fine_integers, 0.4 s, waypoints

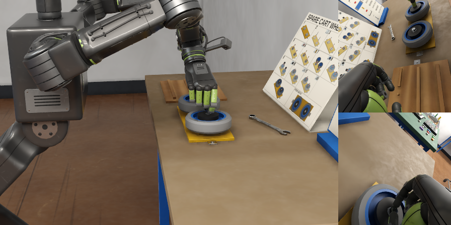R 425 -66 51, 2 -3 -100, 16 -99 3, 2, tips 17 34 106, 18 57 108, 7 45 63, -10 42 56, -22 41 51. L 425 370 120, -1 -1 -100, -50 86 0, 11, tips 17 -28 106, 17 -66 108, 6 -44 74, -9 -40 66, -21 -39 59. Base. Camera 206 -1454 508, 8 95 -31, 100 -9 -2
42539,-6567,5081,31012,2450,241,241,1715,3358,10625,1839,5733,10774,664,4465,6260,-985,4239,5594,-2161,4146,5100,42475,37008,11973,8179,-30245,93,1149,1736,-2839,10618,1738,-6597,10755,592,-4378,7400,-947,-3978,6561,-2103,-3943,5928,0,0,0

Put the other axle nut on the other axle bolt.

42412,-6466,4831,31024,-2701,-89,0,1775,3807,10483,1931,4986,10402,666,4471,6260,-997,4261,5567,-2083,4059,5163,42500,37001,11938,8180,-30231,101,1161,1794,-2797,10664,1727,-6579,10740,578,-4313,7361,-949,-3988,6496,-2173,-3949,5867,17,23,4
